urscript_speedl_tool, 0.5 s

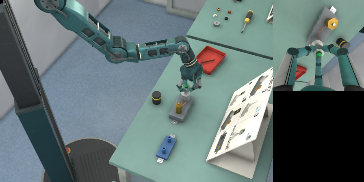R 174 1158 1047, -12 99 6, -90 -14 41, 25, tips 0 -21 151, 18 10 151, -18 10 151. Base. Camera 1272, -4 75 67, 100 5 0

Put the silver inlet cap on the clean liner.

speedl(in_tool([0.001, 0.001, -0.001, -0.03, -0.30, 1.93]), a=5)
rq_move(238)
set_thumb([0.000, 0.000, 0.000])
set_index([0.000, 0.000, 0.000])
set_middle([0.000, 0.000, 0.000])
set_base([0.000, 0.000, 0.000])
